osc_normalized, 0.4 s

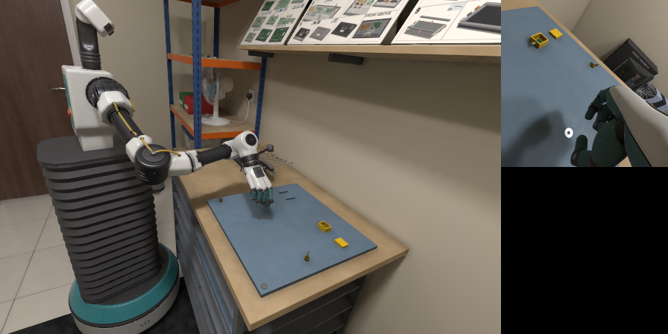R 373 -633 74, 0 0 -100, -10 -99 0, 14, tips 17 26 106, 17 67 108, 6 43 74, -10 41 66, -22 40 59. Base. Camera -132 -1132 542, 60 68 -42, 77 -63 9

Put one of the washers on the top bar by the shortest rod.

[-0.022, -0.029, -0.204, 0.005, -0.003, -0.128, 0.70, 0.000, 0.000, 0.000, 0.000, 0.000, 0.000, 0.000, 0.000, 0.000, 0.000, 0.000, 0.000, 0.000, 0.000, 0.000, 0.000, 0.000, 0.000]
